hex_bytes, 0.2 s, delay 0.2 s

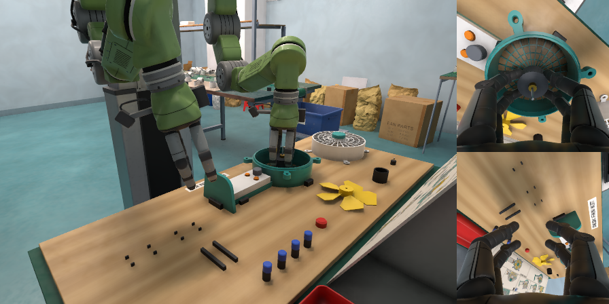R -55 209 447, 25 97 5, -21 0 98, 43, tips 18 -30 147, 18 29 146, -18 29 146, -18 -30 146. L 136 294 692, 0 100 0, 29 0 96, 32, tips 19 23 146, 18 -24 146, -18 -23 146, -18 24 146. Base. Camera 351, -1 37 93, 100 2 0

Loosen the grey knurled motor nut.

800800800800800800A738008008008008008008008008008008008007FB8037FD7FE7FF26FBEA8058A582F80071784E8007298488008DD848800800800
